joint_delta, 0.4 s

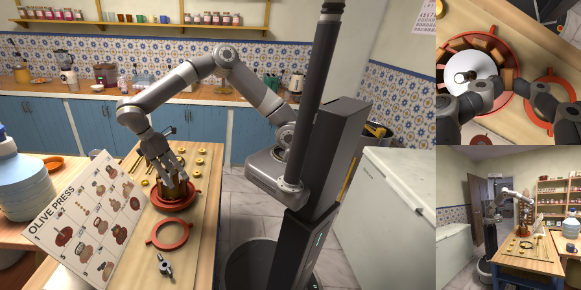R joints -23 48 55 90 -68 107 -115, 322 407 226, -16 -39 -91, -97 24 7, 6, tips 0 -16 175, 30 105 172, 0 13 178, -30 94 177. Torso joints 809. Base. Camera -355 738 758, 66 -56 -49, -63 -77 3

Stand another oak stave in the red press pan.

R494536485515498445540494t500514494i500503498m500478489r500500500 B500500500
